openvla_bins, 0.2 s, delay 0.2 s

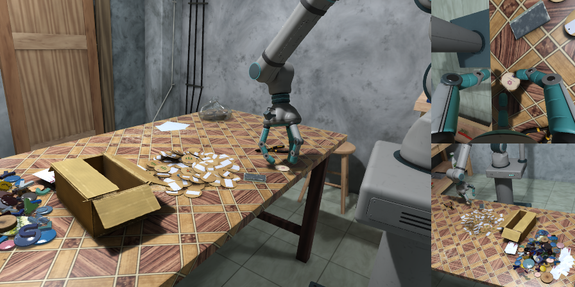R 230 49 1038, 8 100 1, -40 2 92, 65, tips 0 -43 179, 37 21 179, -36 21 179. Camera 412, 7 -94 -33

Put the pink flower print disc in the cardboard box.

128 132 129 128 128 128 90 128 128 128 128 128 128 128 128 128
